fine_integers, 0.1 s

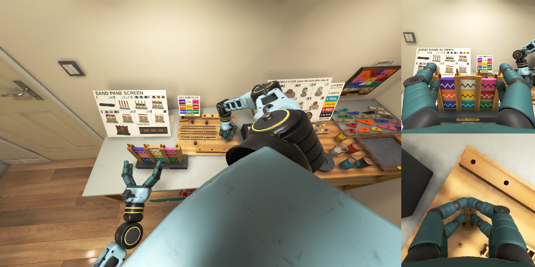R 276 -526 32, -39 12 -91, 28 96 0, 0, tips 18 -7 128, 19 5 128, -19 11 131, -19 -12 131. L 398 -54 249, 65 -75 8, -75 -66 0, 110, tips 19 63 131, 19 -63 131, -19 -63 131, -19 63 131. Base. Head -49 55. Camera 100 -56 759, 38 -42 -82, -75 -66 0
27616,-52567,3163,-3900,-26970,-840,0,1836,-652,12826,1857,519,12766,-1857,1085,13085,-1857,-1187,13087,39822,-5447,24876,16292,-7436,17746,10985,1857,6306,13135,1857,-6300,13099,-1857,-6321,13124,-1857,6308,13094,0,0,0,-8469,9660

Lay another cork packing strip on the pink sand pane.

27570,-52646,3566,-3899,-26971,-840,0,1835,-151,12563,1857,-245,12381,-1857,-710,12207,-1857,608,12222,39824,-5442,24871,16292,-7436,17746,10959,1857,6302,13138,1857,-6309,13059,-1857,-6286,13065,-1857,6279,13103,2,13,3,-8465,9655
